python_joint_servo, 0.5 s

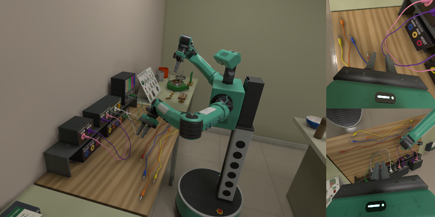R joints 124 14 -72 98 -62 88 -84, 410 91 453, 15 34 -93, 0 94 35, 5. L joints 110 71 -115 127 -128 103 118, 510 471 137, 31 64 -70, 91 -42 1, 28. Torso joints 598. Base. Camera 165 1436 785, 20 -89 -42, -96 -26 8
right.servo_j([2.169, 0.250, -1.263, 1.712, -1.083, 1.540, -1.474])
right.gripper.move(0.005)
left.servo_j([1.918, 1.237, -2.003, 2.208, -2.239, 1.803, 2.055])
left.gripper.move(0.028)
torso.move(0.598)
base.move(0.000, 0.000, 0.000)

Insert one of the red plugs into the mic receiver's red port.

right.servo_j([2.169, 0.249, -1.263, 1.715, -1.083, 1.538, -1.471])
right.gripper.move(0.008)
left.servo_j([1.732, 1.089, -2.032, 2.091, -2.093, 1.922, 2.555])
